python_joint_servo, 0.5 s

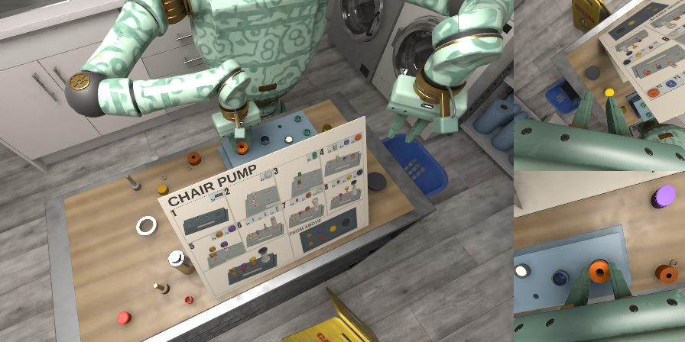R joints 90 40 -92 131 107 -106 113, 375 -127 83, 13 2 -99, 20 -98 0, 31. L joints 106 32 -79 82 145 -134 67, 541 185 255, 0 -1 -100, -55 -84 1, 24. Torso joints 318. Base. Camera 817 -162 729, -48 8 -87, 22 98 -3
right.servo_j([1.564, 0.699, -1.600, 2.285, 1.866, -1.852, 1.977])
right.gripper.move(0.031)
left.servo_j([1.851, 0.563, -1.385, 1.433, 2.527, -2.333, 1.176])
left.gripper.move(0.024)
torso.move(0.318)
base.move(0.000, 0.000, 0.000)

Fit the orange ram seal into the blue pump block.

right.servo_j([1.549, 0.697, -1.607, 2.282, 1.844, -1.846, 1.976])
